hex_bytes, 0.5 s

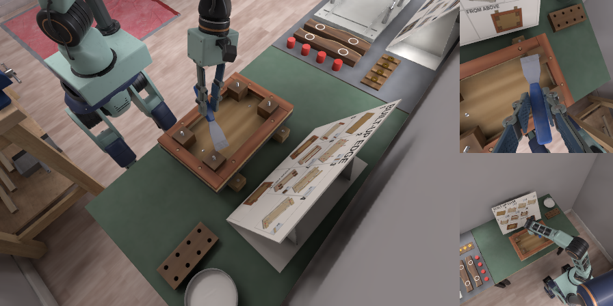R -80 499 423, -16 94 -30, -74 -32 -59, 25. Base. Camera 706, -4 87 49, 100 5 0

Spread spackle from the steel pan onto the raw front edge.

BACBDBA6994F7FE8BDFFF800800800
